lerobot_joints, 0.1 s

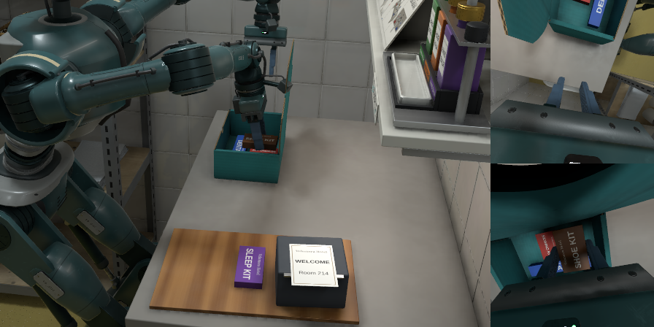R joints 107 1 -106 87 96 -75 84, 455 70 880, 21 -1 -98, 0 -100 1, 49. L joints 120 70 -111 101 110 -90 -60, 430 350 946, 0 -18 -98, -100 -1 0, 30. Torso joints 291. Base. Camera 586 -1295 1555, -11 87 -48, 99 13 2
{"right_j1.pos": 106.7, "right_j2.pos": 0.9, "right_j3.pos": -106.0, "right_j4.pos": 86.6, "right_j5.pos": 96.0, "right_j6.pos": -74.9, "right_j7.pos": 84.0, "right_grip.pos": 45, "left_j1.pos": 119.9, "left_j2.pos": 70.3, "left_j3.pos": -111.4, "left_j4.pos": 100.5, "left_j5.pos": 110.0, "left_j6.pos": -90.0, "left_j7.pos": -60.0, "left_grip.pos": 27, "t1.pos": 290.7, "forward.pos": 0.0, "left.pos": 0.0, "turn_left.pos": 0.0}

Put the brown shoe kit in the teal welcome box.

{"right_j1.pos": 102.9, "right_j2.pos": 0.2, "right_j3.pos": -108.4, "right_j4.pos": 86.2, "right_j5.pos": 92.2, "right_j6.pos": -72.0, "right_j7.pos": 85.3, "right_grip.pos": 43, "left_j1.pos": 119.9, "left_j2.pos": 70.3, "left_j3.pos": -111.4, "left_j4.pos": 100.5, "left_j5.pos": 110.0, "left_j6.pos": -90.0, "left_j7.pos": -60.0, "left_grip.pos": 27, "t1.pos": 290.7, "forward.pos": 0.1, "left.pos": 0.0, "turn_left.pos": 0.0}
